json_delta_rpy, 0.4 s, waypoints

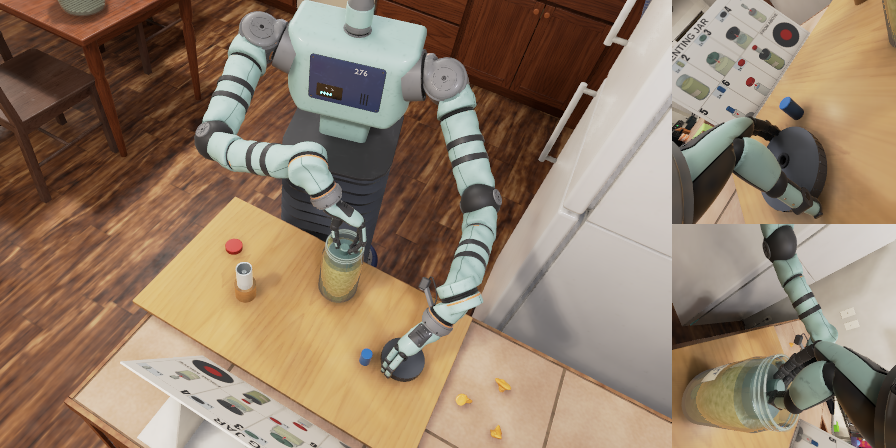R 484 109 1086, 30 4 -95, 0 100 4, 15, tips 13 24 105, 18 51 106, 4 52 106. L 625 286 938, 1 -1 -100, -82 58 -2, 81, tips 15 11 103, 18 -90 102, 3 -90 104. Base. Camera 1126 164 1930, -63 -8 -77, -24 97 10

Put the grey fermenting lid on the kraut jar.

{"right": {"position": {"x": 0.5, "y": 0.0, "z": -0.1}, "rotation": {"roll": -0.6, "pitch": -0.5, "yaw": 0.0}, "grip": 0.25, "thumb": {"thumb_x": -0.3, "thumb_y": -3.2, "thumb_z": 0.1}, "index": {"index_x": 0.1, "index_y": 3.0, "index_z": 0.2}, "middle": {"middle_x": -0.2, "middle_y": 2.5, "middle_z": 0.3}}, "left": {"position": {"x": 0.6, "y": 0.0, "z": 0.2}, "rotation": {"roll": -0.1, "pitch": 0.1, "yaw": -0.3}, "grip": 0.91, "thumb": {"thumb_x": -2.5, "thumb_y": -14.3, "thumb_z": 2.9}, "index": {"index_x": -0.7, "index_y": 5.3, "index_z": 1.6}, "middle": {"middle_x": -0.2, "middle_y": 6.3, "middle_z": 0.8}}, "base": {"forward": 0.3, "left": -1.0, "turn_left": 0.1}}
